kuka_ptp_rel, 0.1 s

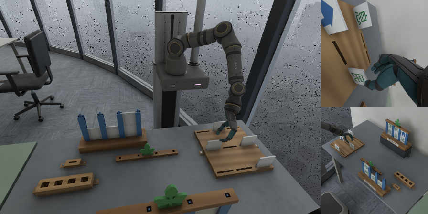R joints -59 63 -45 93 -21 18 47, 560 94 98, 1 -54 -84, 100 1 0, 31, tips 13 17 104, 18 61 105, 4 61 105. Torso joints 586. Base. Camera 1049 -266 625, -81 14 -57, 16 99 2

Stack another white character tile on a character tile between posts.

GRIP(31.1)
